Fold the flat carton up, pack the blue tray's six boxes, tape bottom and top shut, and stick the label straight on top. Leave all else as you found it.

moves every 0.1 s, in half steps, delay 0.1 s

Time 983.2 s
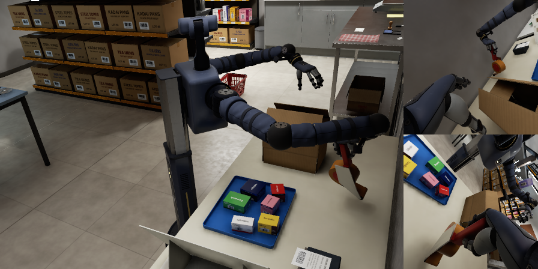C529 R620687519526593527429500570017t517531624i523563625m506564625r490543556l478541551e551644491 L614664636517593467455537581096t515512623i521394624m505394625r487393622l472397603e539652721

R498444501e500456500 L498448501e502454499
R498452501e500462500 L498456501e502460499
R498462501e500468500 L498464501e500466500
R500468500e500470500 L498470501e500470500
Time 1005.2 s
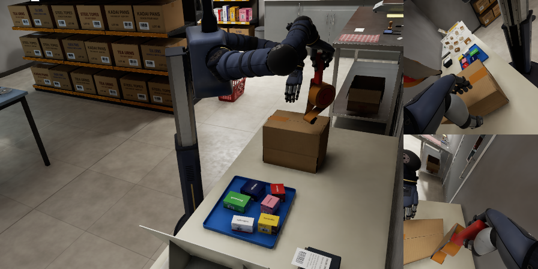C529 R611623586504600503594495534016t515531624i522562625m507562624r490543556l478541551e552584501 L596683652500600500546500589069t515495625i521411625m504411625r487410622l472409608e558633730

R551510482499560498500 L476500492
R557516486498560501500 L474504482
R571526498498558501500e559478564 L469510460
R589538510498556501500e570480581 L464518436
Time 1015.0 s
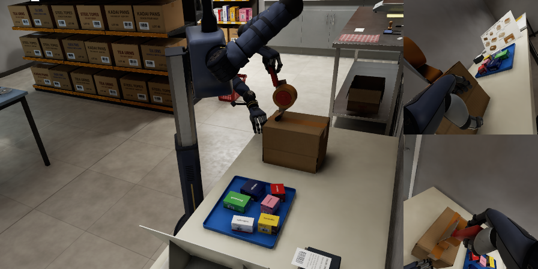C529 R572637629509600495587490452016t515532624i525563625m505564625r490543556l478541551e575557578 L553725643509588454483547587070t515496624i521410625m504411625r487410622l472409608e507658743

R549430470e468454424 L488474562
R544428474t503528489i496482493m500484493e465458434 L482468585
R535434479e475474443 L481468588
R521456488 L488480555
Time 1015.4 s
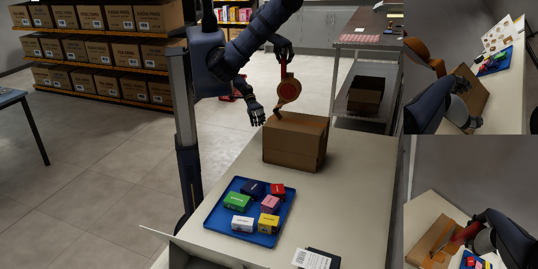C529 R582622623507600496587492452016t514532624i525562625m506564625r490543556l478541551e570550563 L549719658509588454483547587070t515496624i521410625m504411625r487410622l472409608e498648751

Rt504529488 L498494518
L503500501500500500500
hold
hold
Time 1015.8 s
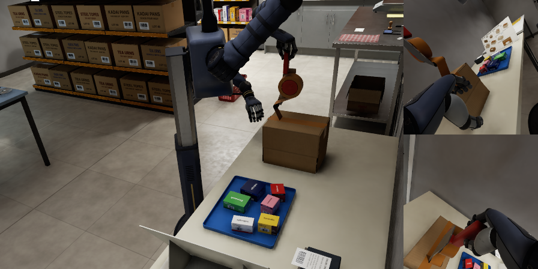C529 R583621622507600496587492452016t514532624i525562625m506563625r490543556l478541551e569550562 L549718661509588454483547587070t515496624i521410625m504411625r487410622l472409608e497646752

hold
R498496501
L497500499
hold
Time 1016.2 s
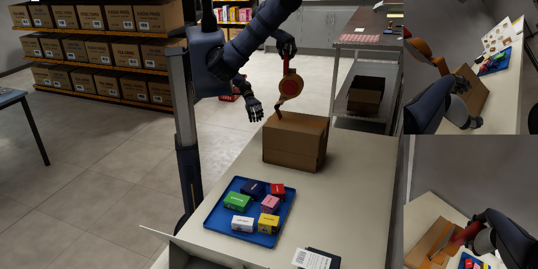C529 R583620623507600496587491452016t514532624i525562625m506563625r490543556l478541551e569550562 L549718661509588454483547587070t515496624i521410625m504411625r487410622l472409608e497646752

Rt505530488i496482493
hold
L498500501
hold
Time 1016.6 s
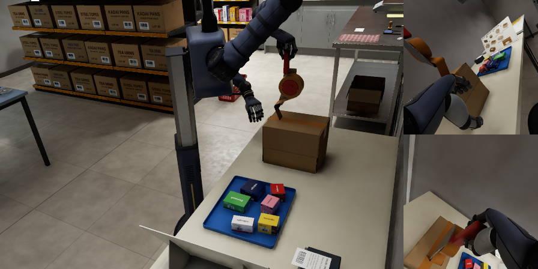C529 R583620622507600496587492451016t515531624i524562625m506563625r490543556l478541551e569550562 L549718661509588454483547587070t515496624i521410625m504411625r487410622l472409608e497646752

R513498476494496502500
R535498432482492509500e484494444
R552498396477492513500e476496417
R555498382480492509500e480510405
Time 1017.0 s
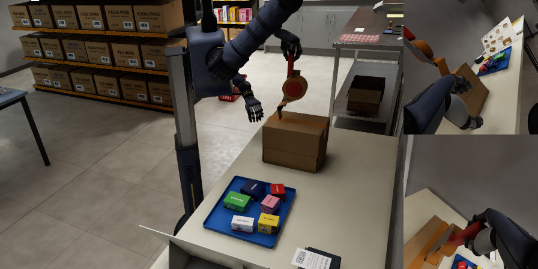C529 R588620613503599488589491455016t515532624i524562625m506563625r490543556l478541551e568550556 L549718661509588454483547586070t515496624i521410625m504411625r487410622l472409608e497646752

R555498382482492509500e484524402 L499500496
R557498386482492509500e480530405
R556498390483494506500e476532411
R555498388483494506500e473534418
